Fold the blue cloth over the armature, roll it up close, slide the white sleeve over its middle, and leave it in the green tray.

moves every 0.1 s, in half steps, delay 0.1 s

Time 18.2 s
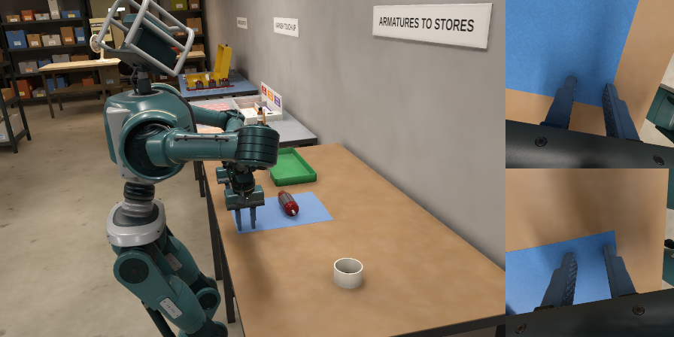C521 R486657537498599510402500482030e500569465 L479657581502599490401500483030e476606661

R510508501500500500490 L510506501500498500490
R511508502500500500490 L509506503500498500490
R511508502500500500490 L511506502500500500491
R510508501500500500494 L509506503500500500495
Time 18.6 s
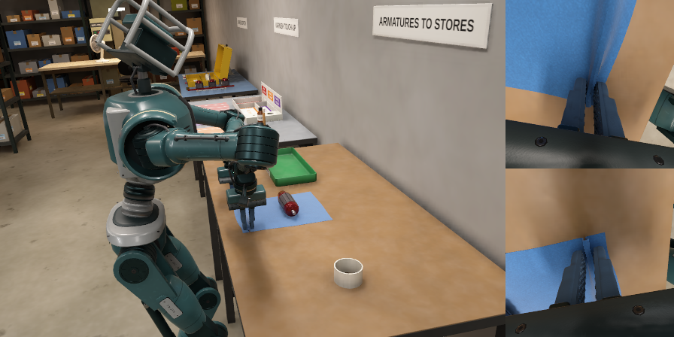C521 R488657538498599510402500482009e500569465 L480657581502599490402501482008e476605661

R510508501502500499495 L509506503
R509508499 L509506503
R506508498 L508506502
hold
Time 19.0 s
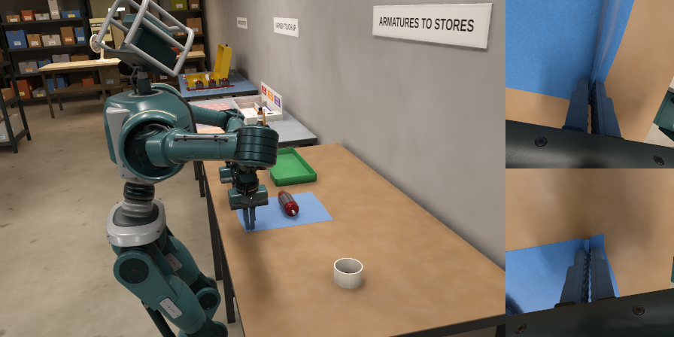C521 R489657538498599511402500482005e499569465 L482657582502599489402501482006e476605662

L503506501500500500490
hold
hold
R502500499 L501498502
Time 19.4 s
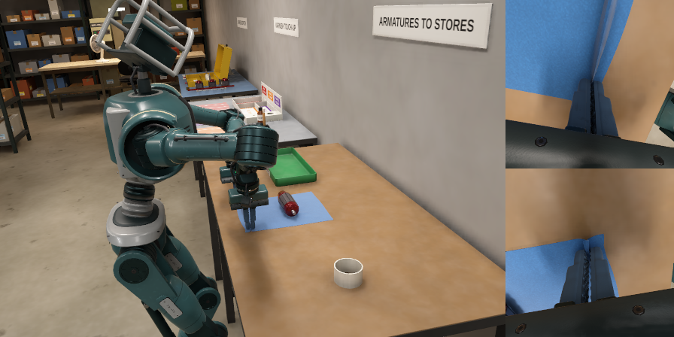C521 R489657538498599511402500482005e499569465 L482657582503599489402501482002e476605662

R502490499 L503488501
R504474500 L503472501
R504456500 L506456501
R513442501 L514442503
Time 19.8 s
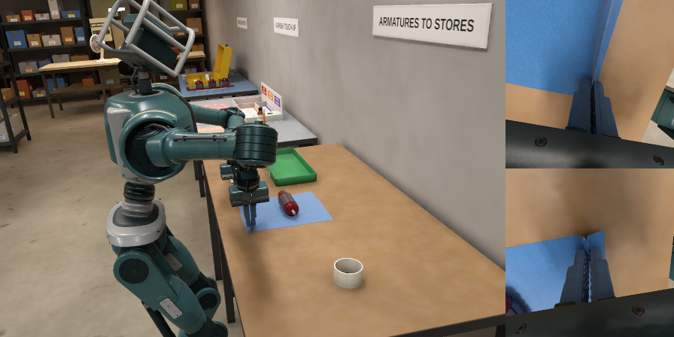C521 R490653538498599511402500482005e499568464 L482652582502599489402500482002e477604662

R524436504e485458495 L525436505
R538434507498500501500 L539434508
R548436507 L550436511
R559440510 L562440512
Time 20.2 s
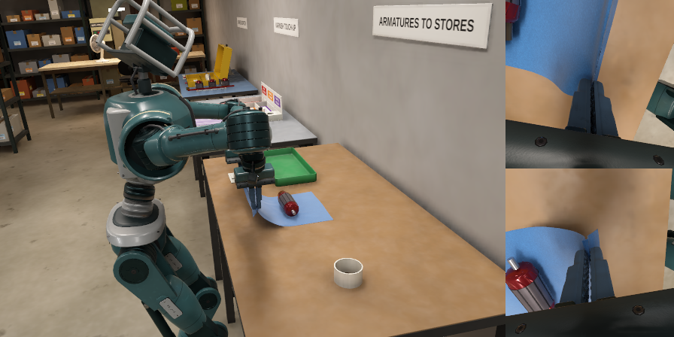C521 R496639539498599511402500482005e495560462 L489638583502599489402500482002e479596662

R567448512 L571448514503500501500
R575462513 L578462514
R582474514 L585476514
R586492516e521498532 L588492515
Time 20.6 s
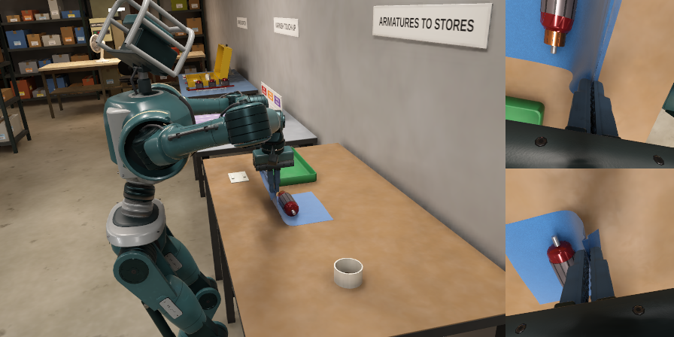C521 R512629542498599510402500482005e495556464 L505628586502599490402500482002e481589661

R586508516e525502539 L588510515
R582524514 L585528514
R575540513 L577542512
R561554510 L561556510
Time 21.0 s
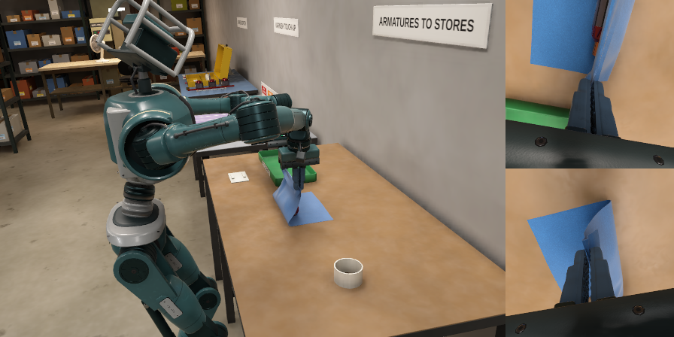C521 R530632545498599510402500482005e501557472 L523631589502599490402500482002e483588657

R547560510 L548564507
R530562507 L531566504
R518560503500500500500 L517562501
R507550500 L507552500
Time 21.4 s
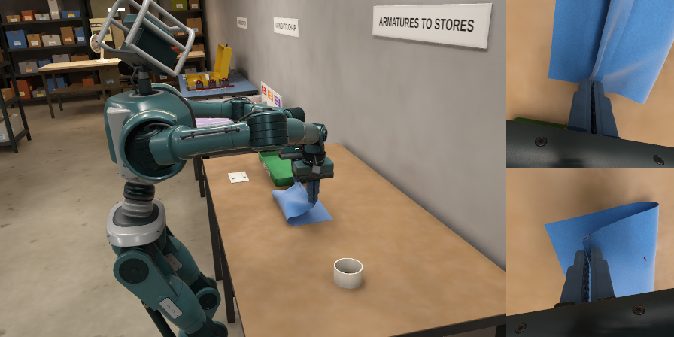C521 R539644547498599510402500482005e506564478 L532644591502599490402500482002e484593654

R500538500 L500540500
R497526499 L497526499
R497516499 L496516500
R498510501 L497510499
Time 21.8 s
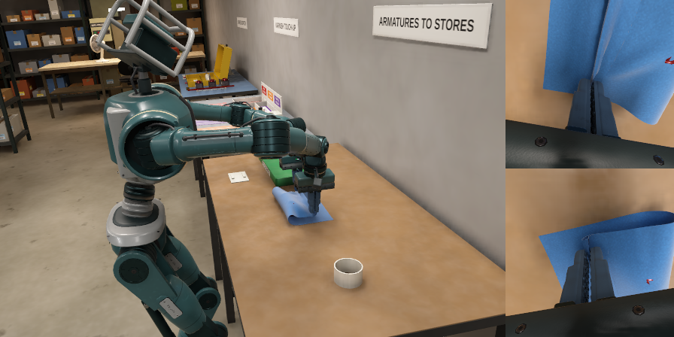C521 R539652546498599510402500482005e507569479 L533651591502599490402501482002e484597653

R498508501500500500510 L497508499500500500510
R500508500500500500503 L500508500500500500505
R502508499500500500503 L503508501500500500506
R504506500 L504506500
